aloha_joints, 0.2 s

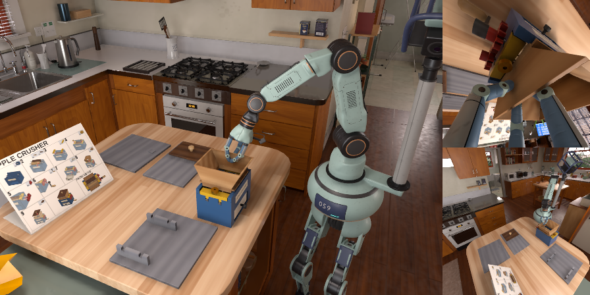R joints 46 6 116 22 31 -79, 368 -332 1113, 37 -20 -91, 90 31 30, 1, tips 0 -13 146, 6 4 146, -4 4 147. Torso joints 307. Base. Camera 1284 409 1845, -65 -57 -50, -65 76 -1
[0.810, 0.112, 2.030, 0.384, 0.550, -1.371, 0.01, 0.000, -0.013, 0.146, 0.006, 0.004, 0.146, -0.004, 0.004, 0.147, 0.307, 0.000, 0.000, 0.000]

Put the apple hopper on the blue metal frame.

[0.811, 0.113, 2.032, 0.392, 0.546, -1.379, 0.14, 0.000, 0.007, 0.134, -0.018, -0.011, 0.126, 0.021, -0.012, 0.124, 0.307, 0.000, 0.000, 0.000]
